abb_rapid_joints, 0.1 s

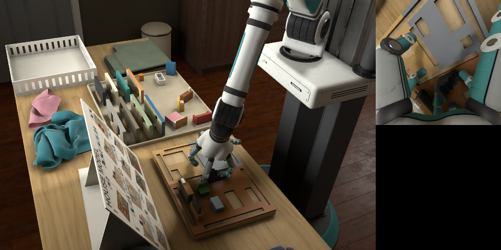R joints -30 40 112 -25 38 -38, 482 173 54, 2 -29 -96, 1 96 -29, 116, tips 0 -77 146, 119 -38 122, 36 47 146, -37 49 146, -35 -12 147. Torso joints 683. Base. Camera 920 954 867, -34 -73 -60, -92 40 3
MoveAbsJ [-30.3,40.2,111.7,-24.5,38.4,-38.3], vmax, fine, tool0;
g_MoveTo 115.5;
Set_thumb [0.0,-76.9,146.4];
Set_index [119.3,-38.5,122.3];
Set_middle [35.9,47.1,145.6];
Set_ring [-37.3,48.6,146.5];
Set_little [-35.4,-11.7,147.0];
Set_torso [682.9];
Set_base [0.0,0.0,0.0];

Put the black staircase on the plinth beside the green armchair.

MoveAbsJ [-30.5,39.3,112.1,-24.4,39.1,-38.4], vmax, fine, tool0;
g_MoveTo 114.5;
Set_thumb [0.0,-76.8,146.4];
Set_index [120.3,-38.5,121.3];
Set_middle [35.9,47.0,146.6];
Set_ring [-34.8,47.6,147.5];
Set_little [-36.2,-11.2,147.4];
